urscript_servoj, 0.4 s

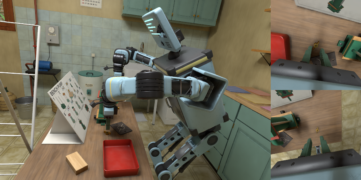R joints 135 43 -98 118 -80 87 -106, 444 -167 170, 1 0 -100, 0 -100 0, 28. L joints 133 32 -117 105 95 -67 69, 494 147 56, 0 -1 -100, -1 -100 1, 28. Torso joints 357. Base. Camera 512 928 537, -18 -93 -32, -98 15 11
servoj([2.3530, 0.7431, -1.7038, 2.0577, -1.4002, 1.5129, -1.8438]) # right
rq_move(190) # right
servoj([2.3157, 0.5601, -2.0380, 1.8301, 1.6646, -1.1767, 1.1999]) # left
rq_move(190) # left
set_torso([0.357])
set_base([0.000, 0.000, 0.0000])

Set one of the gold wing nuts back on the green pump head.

servoj([2.1878, 0.7544, -1.8340, 2.1088, -1.6322, 1.3584, -1.7884]) # right
servoj([2.3173, 0.5613, -2.0375, 1.8312, 1.6652, -1.1778, 1.1996]) # left
set_base([0.000, 0.000, -0.0001])
